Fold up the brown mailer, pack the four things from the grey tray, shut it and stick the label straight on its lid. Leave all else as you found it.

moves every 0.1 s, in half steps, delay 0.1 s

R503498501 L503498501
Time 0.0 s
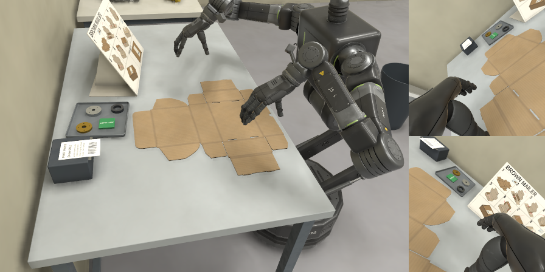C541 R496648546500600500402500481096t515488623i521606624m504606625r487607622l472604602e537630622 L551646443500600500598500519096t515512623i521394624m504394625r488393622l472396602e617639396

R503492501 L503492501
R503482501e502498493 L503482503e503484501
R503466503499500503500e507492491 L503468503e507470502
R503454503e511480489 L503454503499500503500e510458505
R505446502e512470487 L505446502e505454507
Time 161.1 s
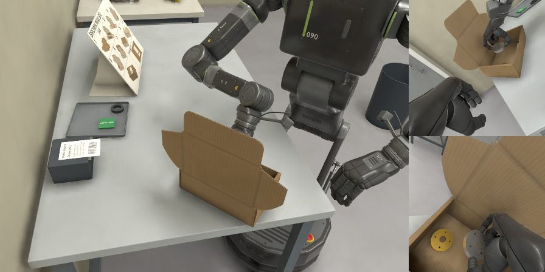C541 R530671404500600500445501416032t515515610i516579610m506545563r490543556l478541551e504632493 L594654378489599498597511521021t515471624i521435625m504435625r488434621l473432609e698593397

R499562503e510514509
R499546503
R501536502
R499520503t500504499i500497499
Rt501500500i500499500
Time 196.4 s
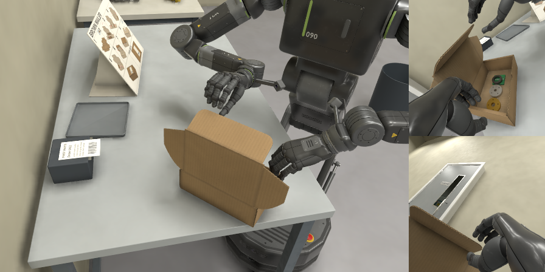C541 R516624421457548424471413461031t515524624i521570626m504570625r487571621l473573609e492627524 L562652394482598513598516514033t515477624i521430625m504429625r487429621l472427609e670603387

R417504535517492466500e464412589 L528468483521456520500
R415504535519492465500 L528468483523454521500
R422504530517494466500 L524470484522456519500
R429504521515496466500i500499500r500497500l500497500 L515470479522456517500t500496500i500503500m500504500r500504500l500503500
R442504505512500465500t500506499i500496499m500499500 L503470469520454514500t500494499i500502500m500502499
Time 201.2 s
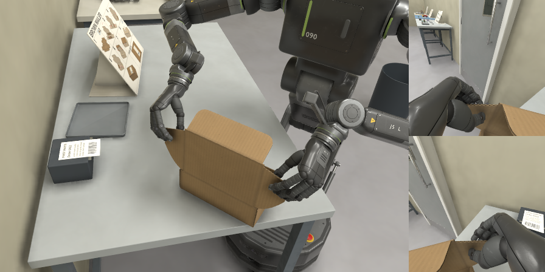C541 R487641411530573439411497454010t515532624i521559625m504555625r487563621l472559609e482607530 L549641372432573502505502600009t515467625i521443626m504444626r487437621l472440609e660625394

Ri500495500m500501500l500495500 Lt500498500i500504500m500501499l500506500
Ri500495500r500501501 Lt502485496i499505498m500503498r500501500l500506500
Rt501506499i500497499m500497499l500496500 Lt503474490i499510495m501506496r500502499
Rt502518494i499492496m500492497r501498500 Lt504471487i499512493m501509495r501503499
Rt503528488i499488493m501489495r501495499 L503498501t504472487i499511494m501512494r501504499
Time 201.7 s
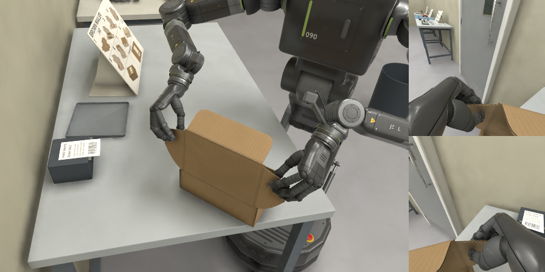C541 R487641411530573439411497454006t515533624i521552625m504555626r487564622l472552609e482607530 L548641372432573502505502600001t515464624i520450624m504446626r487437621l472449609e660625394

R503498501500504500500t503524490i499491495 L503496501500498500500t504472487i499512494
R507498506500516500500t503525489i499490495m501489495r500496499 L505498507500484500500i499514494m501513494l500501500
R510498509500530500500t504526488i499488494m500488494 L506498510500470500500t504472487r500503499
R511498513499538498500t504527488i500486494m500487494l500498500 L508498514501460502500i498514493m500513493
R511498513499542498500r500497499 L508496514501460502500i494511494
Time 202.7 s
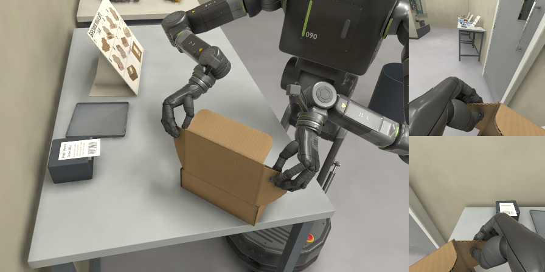C541 R491641414503572430400497493000t514537623i518548624m502553626r487560621l472549609e485615522 L550641376436572474464502593000t514462623i524452624m503446626r488439621l472450609e646633400

R533504519498516501500t504522491i501490495m502490495 L506502536498486501500t504477491i496509495m501510495r500503499
R537504513t501507498i501497499m501496499r500499500 L500502539498492501500t501492498i498503499m500504499r500501500
R541504506498502501500t500499500i500500499m500501500r500501500l500501500 L492502540499498503500t500501500i501500500m500499500r500499500l500499500
R542502497t500497500i500500499r500503500 L482502537499500503500t500503500i501501499r500497500l500498500
R542502488t500496500i500499499m500502499r500503500l500502500 L473502534t500504500i500502498m500499499r500496500
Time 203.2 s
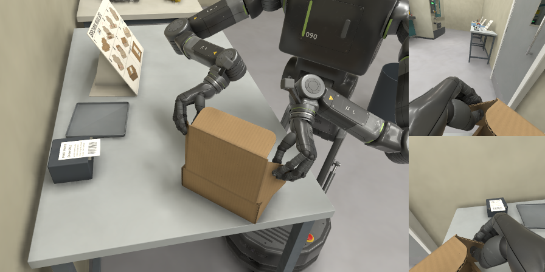C541 R497642418493570429400496506000t514538623i518552625m502553627r487559621l472549609e488620518 L551642383438570465453503588000t514461623i524448625m503444627r488440621l472451609e640636403

R535500484t500496500i500498499m500503500r500503500l500503500 L473500525t500504500i500502498m500500499r500496500
R527500485r500501500l500503500 L475500518500504500500t500502500r500499500l500497500
R518500486i501491497r500499500 Lt500500501i499507497r500501500l501496500
R513502490t498501500i502488496r500497500 Lt500499500i497510496m501504498r500503500l501495501
Rt499499501i504490497m502497499r500499501l500505500 Li496512495m501505497r500504500l501495501
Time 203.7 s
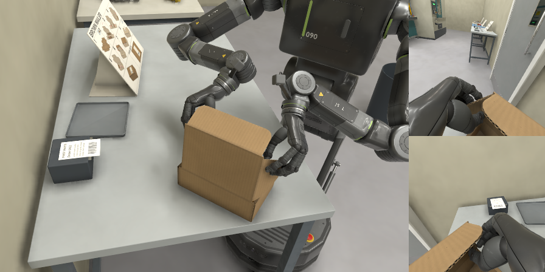C541 R503641417492570429400496507013t515532623i516563627m502556626r487562621l472552609e490623514 L548642388439570464453504588011t514465624i527440626m503439627r488436621l471449608e635637406

Rt500504500i505491498m502496499r500494500l501501500 Li496514495m501506497r500504500l502495502
Rt500509498i504489497m502495498r500489500l501499500 Li496515494m501507497r500504500l502494502
Rt500510497i502485496 Li495516494m501507497r500505500
Rt499505498i501485496 Li494516494m500508497r500505499l503494502
Rt498502499i500486496 Li494517493m500508497l502493502
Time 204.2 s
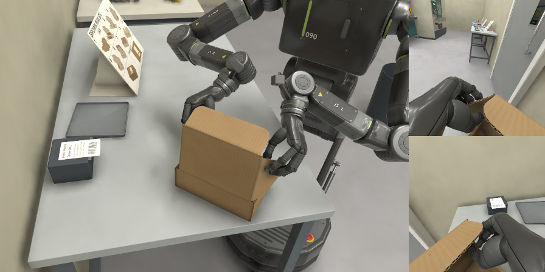C541 R502642417492570429400496508011t517535623i520567628m504554626r487552622l473553609e490623513 L547642388439571464452504588008t514464623i527442625m504439626r487438622l471448609e635637406

Rm500498499 Li495518493m500508497r501505498
R511496496t499501500i500492498m500499499 Lt500506501i497509495m501500498r501499499l501481501
R507496497t500501500i501499500m500499500 L496498506t501507501i495503496m501497497r501498499l502477500
R506498498i501499500m500500499r500501500l500501500 L500496504i494499497m501496497r500497499l502478500
R504498499t500501500m500499500e494490507 L503498501i495499498m501498498r500500498l505482499
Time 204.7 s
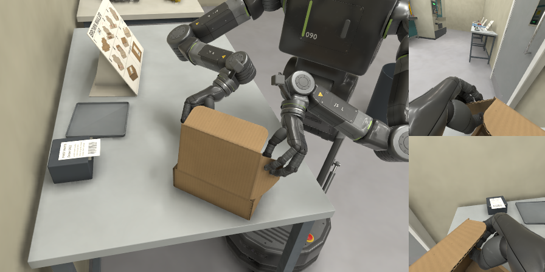C541 R502642417492570429400496507013t517534623i520569628m504555626r487550621l473552609e490623514 L547642388439571464453504588012t514468624i525445624m504438625r488434622l470439609e635637406

R503496501498494501500m500499500 L507498502i497498500l505487499
R501496502498492501500m500499500 L514500503499500503500t500501500i497497501r500506498l506490499
R500500504498492501500i500497500 L519502505499498503500i498496501m500501500r500509498l504491499
R498500505498492501500t500501499i500497499 L522502507i500494502r500510498e514502497
R498500505498494501500t500502499 L523502504498498501500i502495502r499511498l503492500e516500496
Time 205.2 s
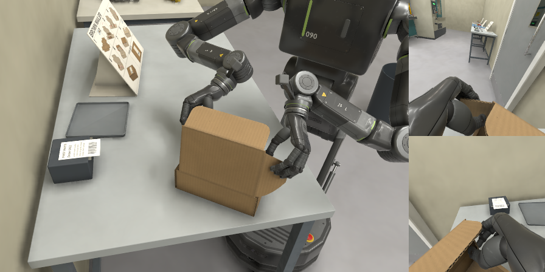C541 R502642417495569428400496503012t517535623i521568628m504555626r487551621l473553609e489621517 L550642388438569463452504588019t515471624i519441623m505435624r488426622l472427608e637637406

R499498503498496501500t500503500i499500500 L523504504498496501500i502496502m499501501r499512498l503493500e514502499
R503496501i500501500 L520504503r499513498l505497501
Rm501498499 Lr499513497l504494501
Lr499513497l504495501
L503500501m500499500r499512497l505495501
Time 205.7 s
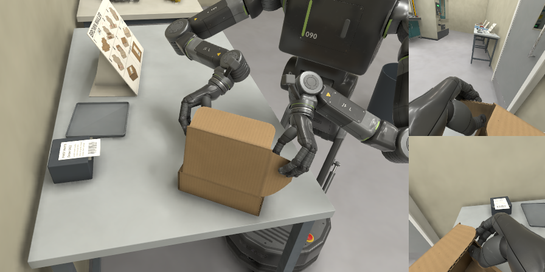C541 R501642418497569427400496500008t518538623i520567627m504555626r487551621l473553609e488620519 L554642388439569461450505587022t515472624i521435625m504435625r488430622l471431609e640638405

Lr500513496l505495501
Ll505495500
Lr500512496
Rm499499499 Lr499512496l505493500
R503498497 Ll506493500
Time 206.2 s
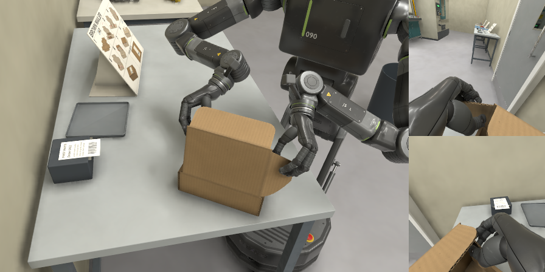C541 R501642418497569427400496500008t518538623i521567627m505555626r487551621l473553609e488620519 L554642388439569461450505587022t515472624i521435625m504435625r488432622l471433609e640638405

Lr500512496
Ll505493500
Lr500511495
Ll504493500
L503502501
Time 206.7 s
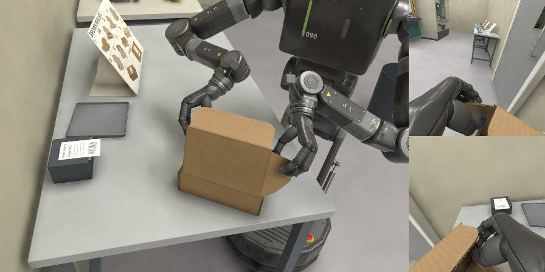C541 R501642418497569427400496500008t518538623i521567627m504555625r487551621l473553609e488621519 L554642388439569461450505587022t515472624i521435625m504435625r488433622l471434609e640638405

Rm501498500 L511502500497508499500l503492501
L520500501493518498500l504491501
L526500501491526499500l503491501
Rm500499500 L529500502491526499500l503491501
L522500502494518500500r501510496l502490501
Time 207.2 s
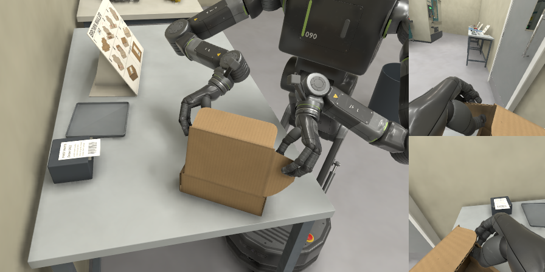C541 R501642418497568427400496500008t518538623i521567627m505554625r487551621l473553609e488621519 L557642388436568464459509591022t515472624i521435625m504434625r487433621l470435609e647637404

hold
Lr501510496l502490501
Rm500501500 Lt500498500i500502500m500501500r500506498l504495501
Rt499501499 Lt500496500i500505500m500504500r500502500l504502500
Rr500499500 Lt500496500i500505500r500501500l503503500
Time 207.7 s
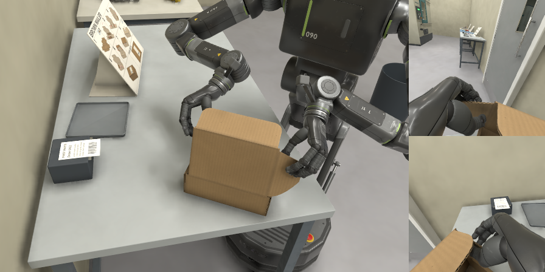C541 R501642418497569427400496500008t518538623i521567627m505554626r487551622l473553609e488621519 L559642389433567467465511593022t515471624i521435625m504435625r488432621l470435609e653636402

Lt500496500i500505500m500504500r500501500l502503500
L501500502500502500500t500496500i500505500m500499500r500500499l501503500
Lt500496500i500505500m500499500r499500500l501504500
L500498500t500496500i500506500r499500500l500504500
R501498502r500499499 Lt500496500i500501499r500499500l500504500
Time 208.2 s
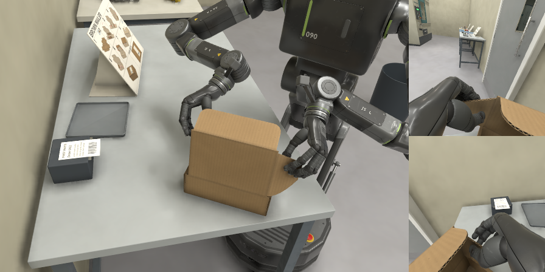C541 R501642418497569427400496500008t517539623i521567627m505555626r487551622l473553609e488621519 L559642389433567468466511593011t515465624i521442626m504437625r488432621l472441609e653636402

Lt500496500i500500499l500504500
Lt500496500
Lt500496500
Lt500499500i500501500l501497500
Lt501490496i500506498m500503499r500501500
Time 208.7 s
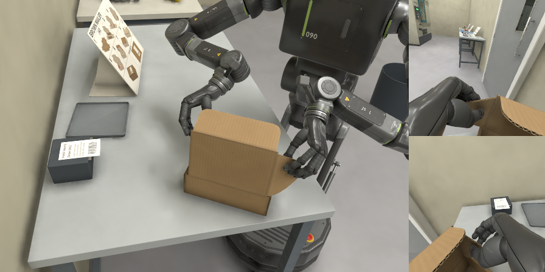C541 R501642418497569427400496500008t517539623i521567627m505555626r487550621l473553609e488621519 L559642389433567468466511593005t515459624i521443625m504437625r487431621l472447609e653636402

Lt502479490i499513495m501506498r500502500
L501498502500498500500t504472484i499518492m501509496r500504499
R502498499 L496498500503490501500t504475486
R500498496m499499499 L488496496503478503500i498519492m500508497r500503499l500501500e455506507
R500498494 L482496492504472505500
